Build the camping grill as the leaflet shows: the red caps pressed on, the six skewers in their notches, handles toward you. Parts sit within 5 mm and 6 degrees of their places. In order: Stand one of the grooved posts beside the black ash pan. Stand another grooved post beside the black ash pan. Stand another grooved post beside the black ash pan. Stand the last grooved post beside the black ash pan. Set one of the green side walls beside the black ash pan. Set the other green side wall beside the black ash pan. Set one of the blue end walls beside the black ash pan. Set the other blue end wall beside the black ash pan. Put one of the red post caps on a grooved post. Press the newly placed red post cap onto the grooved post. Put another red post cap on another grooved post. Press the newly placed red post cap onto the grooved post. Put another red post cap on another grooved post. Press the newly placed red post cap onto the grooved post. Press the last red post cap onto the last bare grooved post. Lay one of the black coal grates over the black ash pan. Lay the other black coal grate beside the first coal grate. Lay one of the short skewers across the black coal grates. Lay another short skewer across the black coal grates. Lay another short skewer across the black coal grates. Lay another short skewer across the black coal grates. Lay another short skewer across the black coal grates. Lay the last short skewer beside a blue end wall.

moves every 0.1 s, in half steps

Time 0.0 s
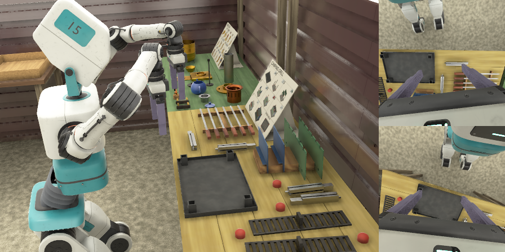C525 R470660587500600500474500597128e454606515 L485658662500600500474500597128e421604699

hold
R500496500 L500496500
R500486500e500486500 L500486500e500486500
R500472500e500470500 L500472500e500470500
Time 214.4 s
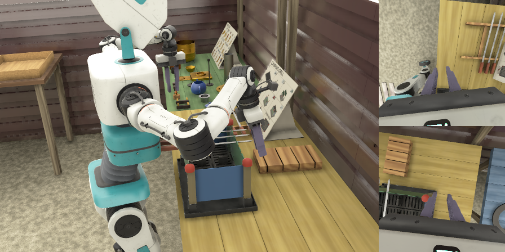C525 R554666544523597507510505401034e503617475 L476673713501600498593500536027e405622730

L480498581504462502500
L487498553504476502500
L492498527503488503500
L498500510502496501500
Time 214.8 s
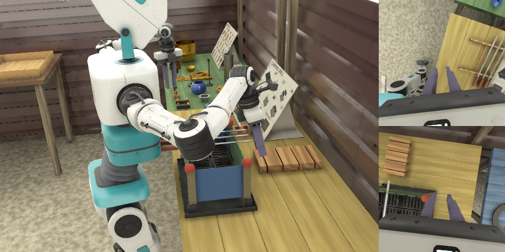C525 R554666544523597507510505401034e503617475 L473672722500600499586501550027e401625729

hold
hold
B500500499
B500500490
B500500476
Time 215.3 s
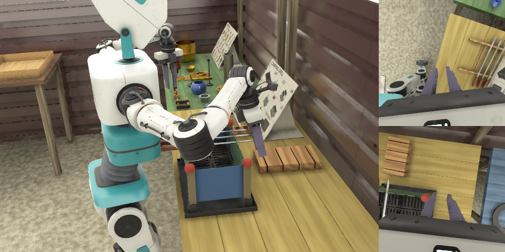C525 R553666542523597507509505400034e501617474 L474672722500600500587500550027e403626729

R499500497 B500500468
L501498498 B500500474
hold
R501500503 B500500498
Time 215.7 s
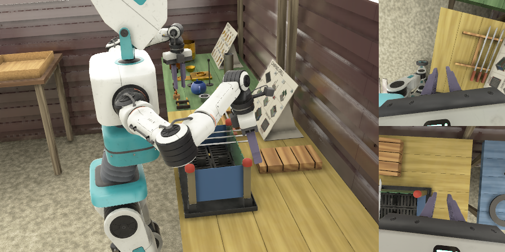C525 R549666533524597506501505400034e492617469 L484672718500600500590500543027e413625731

B500500499
B500500496
L500500500 B500500494
B500500492
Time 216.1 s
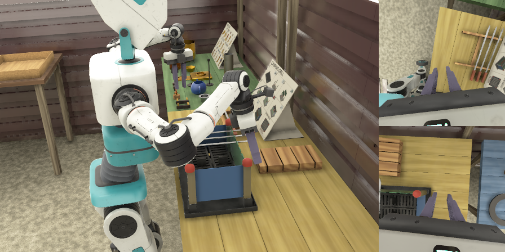C525 R549666532524597505500505400034e491617469 L485672718500600500591500542027e414626731

B500500491
B500500490
B500500488
B500500487
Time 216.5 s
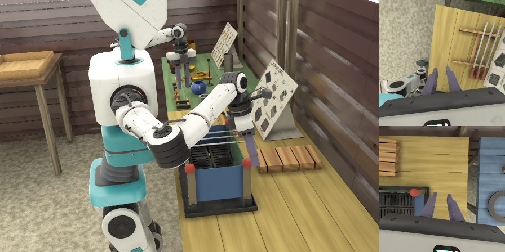C525 R547666529524597504497505400034e487617467 L489672716500600500592500539027e418626732

B500500486
B500500485
B500500485
B500500484
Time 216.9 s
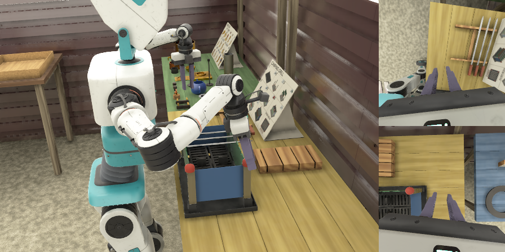C525 R544666523524597503493505400034e481617464 L494672714500600500594500535027e424626732

B500500483
B500500483
B500500483
B500500483
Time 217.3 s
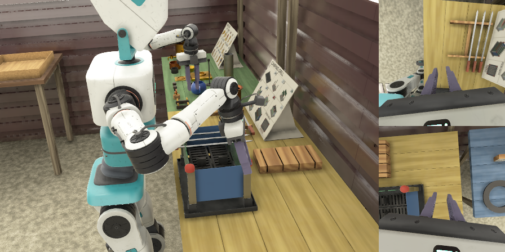C525 R540666517524597502487505401034e474617462 L501672710500600500595500530027e432626732

B500500483
B500500484
B500500484
B500500485
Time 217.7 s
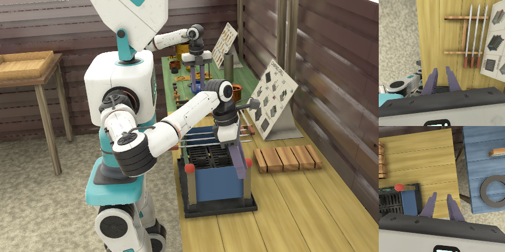C525 R536666512524597501482505402034e467617460 L506672706500600500597500525027e439626732

B500500486
B500500487
B500500487
B500500489
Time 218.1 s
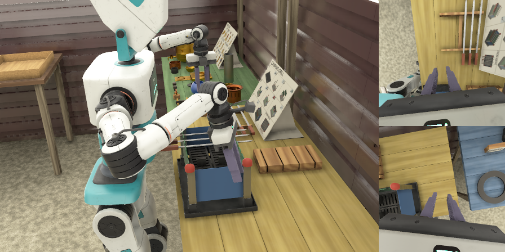C525 R533666508524597500479505402034e462617458 L511672703500600500598500521027e445626732

B500500490
B500500492
B500500493
B500500495
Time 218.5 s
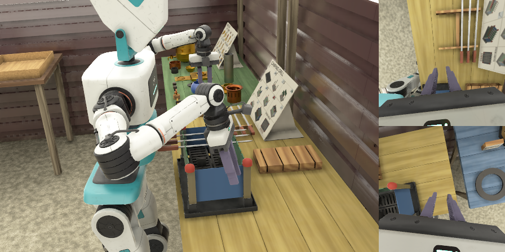C525 R530666505524597499475505403034e458617458 L514672701500600500598500518027e449626731

B500500496
hold
hold
B500500499
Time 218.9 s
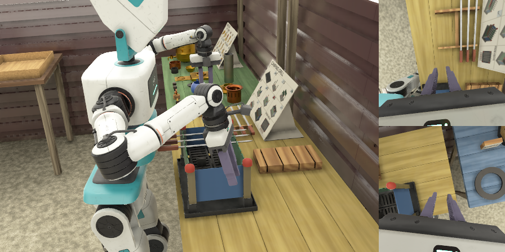C525 R529666504524597499475505403034e457617457 L515672700500600500598500518027e449626731

B500500497
B500500496
B500500495
B500500494
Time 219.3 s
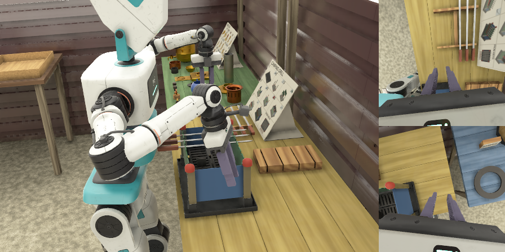C525 R528666503524597498473505404034e455617457 L516672699500600500599500516027e451626731

B500500493
B500500492
B500500492
B500500492
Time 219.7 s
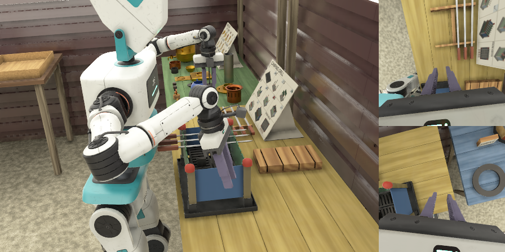C525 R526666501524597498471505404034e452617457 L519672697500600500599500514027e454626731

B500500492
B500500493
B500500494
B500500494
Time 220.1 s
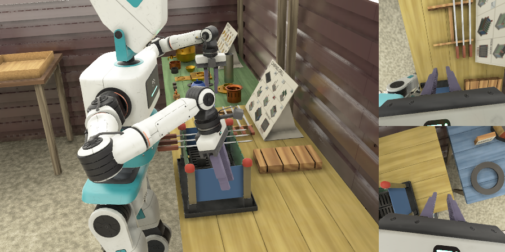C525 R524666499524597497469505405034e449617456 L521672695500600500599500512027e457626730

B500500495
B500500497
hold
hold
hold
